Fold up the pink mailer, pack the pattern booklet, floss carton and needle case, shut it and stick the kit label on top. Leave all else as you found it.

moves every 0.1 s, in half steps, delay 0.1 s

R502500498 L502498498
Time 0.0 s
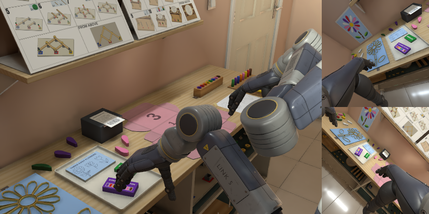C526 R567617471500600500409500541096t515488623i521606624m504606625r487607622l472604602e557588402 L497636414500600500591500459096t515512623i521394624m504394625r487393622l472396602e560627349

B501498499
B502491497
L502500502 B505482495
B507473493
R505502512 B510466490
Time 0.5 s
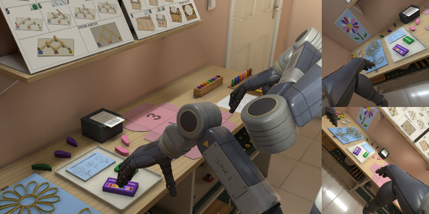C526 R570617478500600500409500542096t515488623i521606624m504606625r487607622l472604602e558588410 L499636421500600500591500458096t515512623i521394624m504394625r487393622l472396602e561627357

B511458487
B513452485
B514446484
B515442483
B516438482
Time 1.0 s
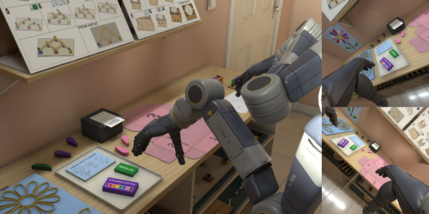C526 R581617509500600500412500547096t515488623i521606624m504606625r487607622l472604602e566588442 L507636457500600500588500453096t515512623i521394624m504394625r487393622l472396602e565627389

B517436481
B517435480
B517435480
B517436481
B516439482
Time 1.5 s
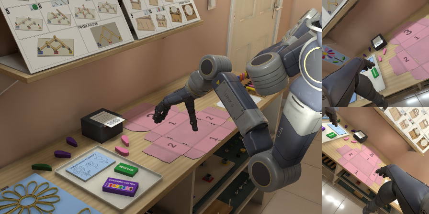C526 R598617549500600500416500554096t515488623i521606624m504606625r487607622l472604602e577588482 L520636502500600500584500446096t515512623i521394624m504394625r487393622l472396602e573627429

B515443483
B514447484
B513452486
B511459488
B509467490
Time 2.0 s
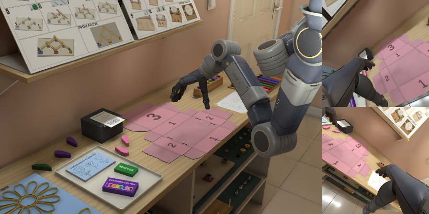C526 R614617579500600500419500559096t515488623i521606624m504606625r487607622l472604602e589588513 L534636537500600500581500441096t515512623i521394624m504394625r487393622l472396602e581627460

B507475492
L498498492 B504483495
B502491497
hold
hold
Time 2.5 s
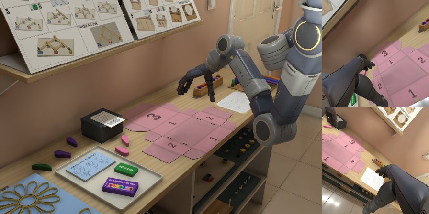C526 R619617587500600500420500560096t515488623i521606624m504606625r487607622l472604602e593588521 L538636546500600500580500440096t515512623i521394624m504394625r487393622l472396602e584627469

hold
hold
hold
hold
hold
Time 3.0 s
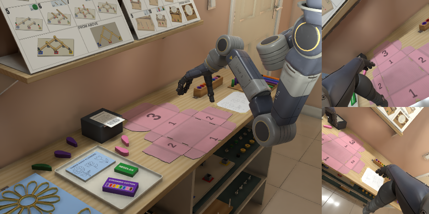C526 R618617587500600500420500560096t515488623i521606624m504606625r487607622l472604602e593588522 L537636546500600500580500440096t515512623i521394624m504394625r487393622l472396602e584627469

hold
hold
hold
hold
R502498500e498508506 L502498500e496508508
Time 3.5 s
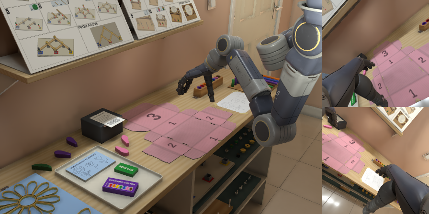C526 R618617587500600500420500560096t515488623i521606624m504606625r487607622l472604602e593588522 L537636546500600500580500440096t515512623i521394624m504394625r487393622l472396602e584627469

Re495514512 Le493514512
Re495516514 Le491516513
Re495518516 Le491518513
R502498498e493520518 Le489520515
Re493520522 L502496498e489522519
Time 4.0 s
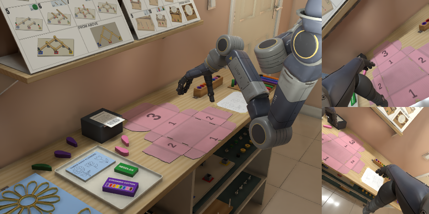C526 R618617587500600500420500560096t515488623i521606624m504606625r487607622l472604602e591593526 L537636546500600500580500440096t515512623i521394624m504394625r487393622l472396602e582632473

Re490522525 Le487524521
Re485510523 Le485526523
Re479490521 Le484526525
Re477476515 Le484526525
Re479474509 Le484526525
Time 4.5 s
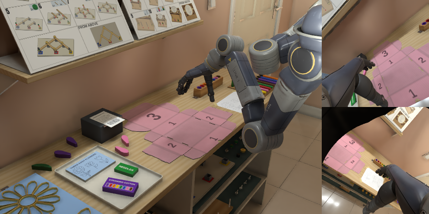C526 R618617587500600500420500560096t515488623i521606624m504606625r487607622l472604602e587593532 L537636546500600500580500440096t515512623i521394624m504394625r487393622l472396602e578639479

Re484478507 Le484524527
Re488482505 Le484524527
Re492486502 Le482522527
Re494490500 Le482522527
Re496494500 Le482520527
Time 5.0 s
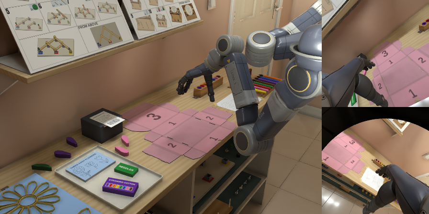C526 R619617587500600500420500560096t515488623i521606624m504606625r487607622l472604602e584588533 L537636546500600500580500440096t515512623i521394624m504394625r487393622l472396602e574646486

Re498496498 Le484520527
Re500498498 L502500498e484518527
Re500502496 Le484518527
Re502506496 Le496516534
Re502506496 Le522514541
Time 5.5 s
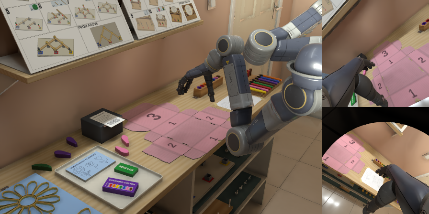C526 R618617587500600500420500560096t515488623i521606624m504606625r487607622l472604602e584587533 L537636546500600500580500440096t515512623i521394624m504394625r487393622l472396602e571651494

R502500498e502504496 Le538508542
Re502502496 Le536504534
Re502504496 Le527504526
L500502498
Le510502509
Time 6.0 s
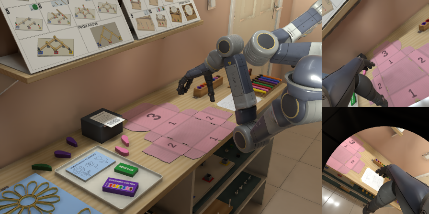C526 R619617587500600500420500560096t515488623i521606624m504606625r487607622l472604602e584588532 L538636546500600500580500440096t515512623i521394624m504394625r487393622l472396602e578652502

hold
hold
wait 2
Lm500501500
Li498500500m500515500r500508501l500501501
Li496500500m500547485r500538496l502520507
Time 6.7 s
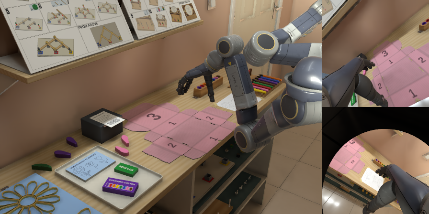C526 R619617587500600500420500560096t515488623i521606624m504606625r487607622l472604602e584588532 L537636546500600500580500440096t515512623i521394624m504395625r487393622l472396602e579653503

Li495500500m501555465r502563471l505552498
Lm502542453r502554450l507563471
Li498500500m502518464r502527451l505542452
Lr501505472
Ll500500482
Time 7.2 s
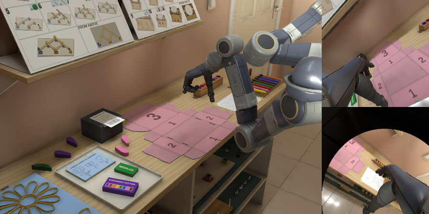C526 R619617587500600500420500560096t515488623i521606624m504606625r487607622l472604602e584588532 L537636546500600500580500440072t515512623i516395624m506456576r490460569l478462565e579653503

hold
Rm500499500 Lm500500499r500500499l501500498
Ri498500500m500485500r500492501l500499501
Ri496500500m500453485r500462496l502480507
Ri495500500m501445465r502437471l505448498
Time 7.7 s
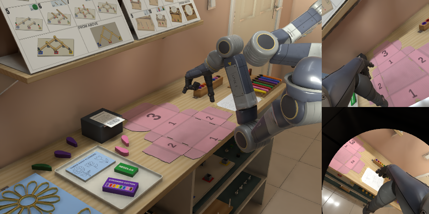C526 R619617587500600500420500560093t515488623i519606624m504586624r487594623l472600605e584588532 L537636546500600500580500440072t515512623i516395624m506456574r490460566l479462560e579653503

Rm502458453r502446450l507437471
Ri498500500m502482464r502473451l505458452
Rr501495472
Rm501498494l500500482
hold
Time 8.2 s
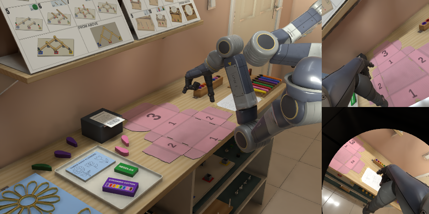C526 R619617587500600500420500560072t515488623i516605624m506544575r490540567l478539562e584588532 L537636546500600500580500440072t515512623i516395624m506456574r490460566l479462560e579653503

Rr500500499l501500498
L500498502500504502500
L497498510498512504500
L495500518496522504500e480496499
L493500522494530506500e470496494
L488502527492536508500e464494492
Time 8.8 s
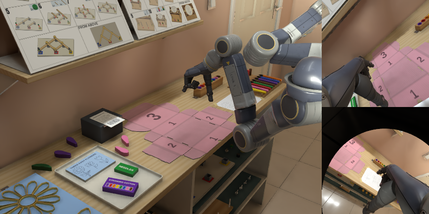C526 R619617587500600500420500560072t515488623i516605624m507543574r490540566l479538560e584588532 L536636549497600497572500430072t515512623i516395624m506456574r490460566l479462560e576652502

L486504531491542510500e461492490
L486508531491548510500e455492485
L484512531492554508500e451490481
L480516529492558508500e447488477
L478522525492558506500e444488471
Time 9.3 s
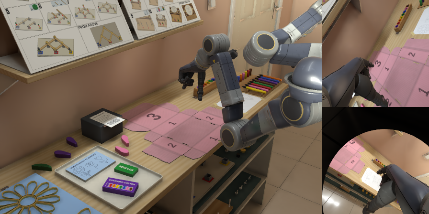C526 R619617587500600500420500560072t515488623i516605624m507543574r490540566l479538560e584588532 L531639558487599492534497406072t515512623i516394624m506456574r490460566l479462560e563649498

L475528519494558502500e440488464
L473532510496558500500e440488458
L470534502500554498500e443486454
L466534494504550494500e445486449
L463534486507546490500e449484445
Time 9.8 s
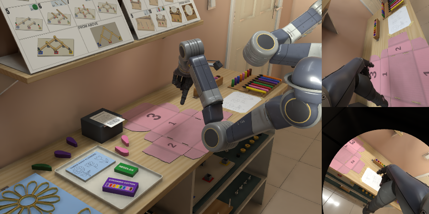C526 R618617587500600500420500560072t515488623i516605624m507543574r490540566l479538560e584588532 L523647562482598496481492402072t515512623i516394624m506456574r490460566l479462560e547645487

L461534478511538489500e453484443
L458530473515530489500e457486441
L456526469517524487500e461484442
L454522465517518487500e469484444
L454518463519512489500e475486448
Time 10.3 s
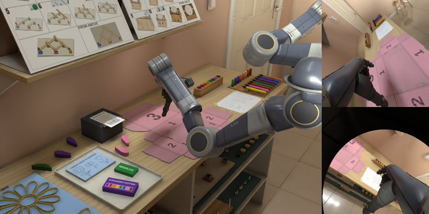C526 R618617586500600500420500560072t515488623i516605624m507543574r490540566l479538560e584588532 L510657555495599513450509414072t515512623i516394624m506456574r490460566l479462560e536641471

L456514465519506491500e479488451
L458512465516502493500e483488457
L464508470514500495500e488488465
L471504474512498497500e492490471
L477504481508498496500e493492482
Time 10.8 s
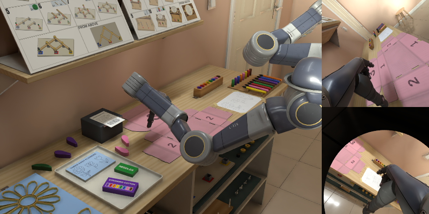C526 R618617586500600500420500560072t515488623i516605624m507543574r490540566l479538560e584588532 L500660548501596527449524417072t515512623i516394624m506456574r490460566l479462560e532638459

L487502487506498498500e495496490
L496500494
hold
hold
hold
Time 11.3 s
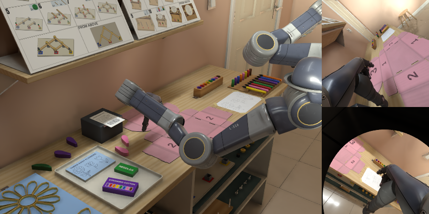C526 R618617586500600500420500560072t515488623i516605624m507543574r490540566l479538560e584588532 L497660545502595531450528418072t515512623i516394624m506456574r490460566l479462560e531638457

L502498500
L504498500
L506496500
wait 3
R502500502
R495496514506496496500
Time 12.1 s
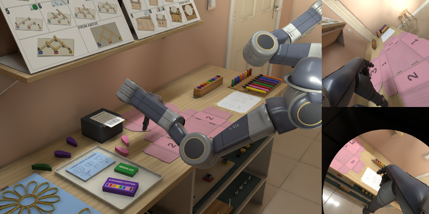C526 R618617586500600500420500560072t515488623i516605624m507543574r490540566l479538560e584588532 L497660545502595531450528418072t515512623i516394624m506456574r490460566l479462560e531638457

R484488529514492493500e496528500
R469482544521486487500e496546506
R452480557527478484500e495562512
R430484564529472482500e499572514
R408494561529466482500e503584512
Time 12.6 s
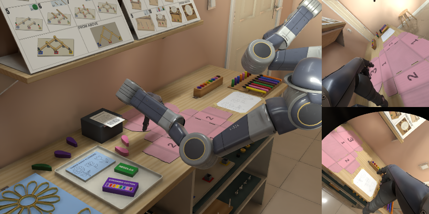C526 R609613599510598518413500548072t515488623i516606624m507543574r490540566l479538560e584601535 L497660545502595531450528418072t515512623i516394624m506456574r490460566l479462560e531638457

R391512552525458481500e509592515
R377536539519452483500e515594513
R374560523511452485500e521594509
R382584503503452486500e529590512
R397600488495456490500e533584510
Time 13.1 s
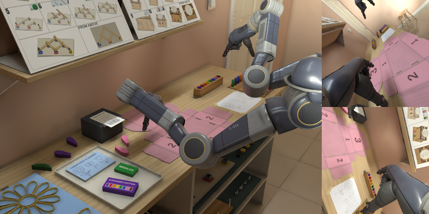C526 R574625610514590540401514505072t515488623i516606624m507543574r490540566l479538560e588626538 L497660545502595531450528418072t515512623i516394624m506456574r490460566l479462560e531638457

R415604477488462491500e534572508
R438596472486470493500e530558508
R460578474486478497500e526544506
R477554481490484499500e518528505
R492526492494492500500
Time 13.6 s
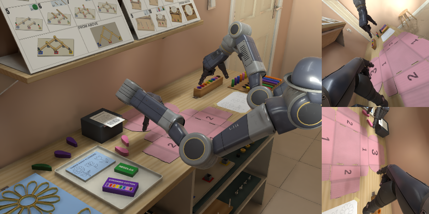C526 R558648604511593534404519479072t515488623i516606624m507543574r490540566l479538560e596640540 L497660545502595531450528418072t515512623i516394624m506456574r490460566l479462560e531638457

R500508498
hold
hold
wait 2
R504498498
R506496498
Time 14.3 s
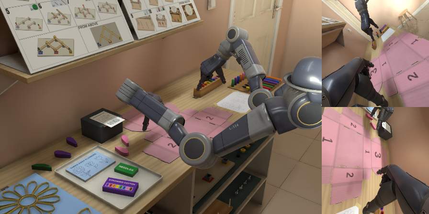C526 R557650603511594532405519476072t515488623i516606624m507543574r490540566l479538560e596641540 L497660545502595531450528418072t515512623i516394624m506456574r490460566l479462560e531638457

hold
hold
hold
R500498500
R496496502502498502500
R490488505504494506500e501502512
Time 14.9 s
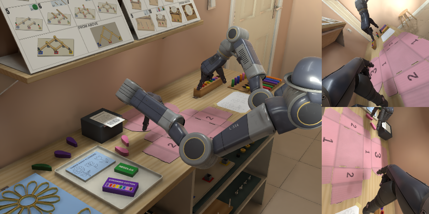C526 R557649603510594533405518476072t515488623i516606624m507543574r490540566l479538560e596641540 L497660545502595531450528418072t515512623i516394624m506456574r490460566l479462560e531638457

R479478509506490508500e503502524
R469472510507488512500e504500530
R461464510509484515500e506500534
R457460509511480517500e507502543
R453458507511476519500e511502551
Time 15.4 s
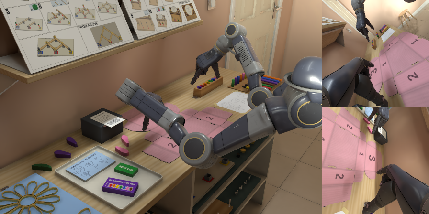C526 R548642606496592540407511466072t515488623i516606624m507543574r490540566l479538560e597641548 L497660545502595531450528418072t515512623i516394624m506456574r490460566l479462560e531638457

R452460503511474517500e515500555
R452464497509472517500e518500559
R456472493505468514500e522500563
R463484490503468512500e528500566
R471496488499470510500e534500566
